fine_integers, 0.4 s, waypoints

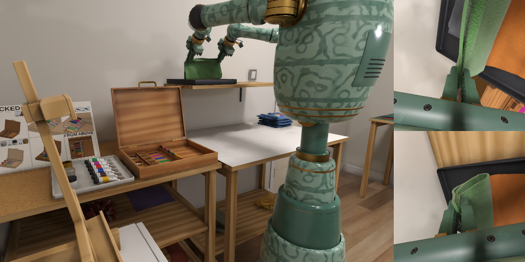R 691 -70 482, 67 -2 -74, -74 2 -67, 8. L 694 151 478, 67 -1 -75, -75 3 -67, 8. Base. Camera -503 926 397, 80 -55 -23, -57 -82 0
69148,-7013,48236,-17744,18173,-7000,831,69383,15078,47764,-17714,18224,-6844,786,0,0,0

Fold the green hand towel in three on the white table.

67503,-6924,47276,-17936,18364,-6788,645,67753,15279,46772,-17924,18361,-6615,659,-3,-5,-2
